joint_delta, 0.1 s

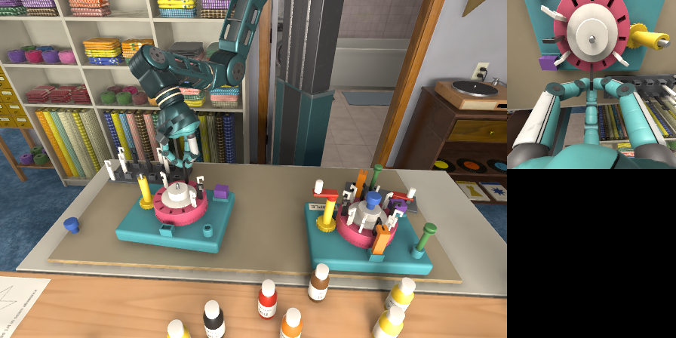R joints -24 24 89 42 -107 106, 440 235 153, 0 -1 -100, 39 -92 1, 1, tips 0 -9 152, 8 5 152, -7 4 152. Torso joints 839. Base. Camera 570 830 559, -39 -70 -59, -87 49 0

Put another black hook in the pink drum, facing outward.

R500500499500501499499t500505498i494494496m506497497 B500500500
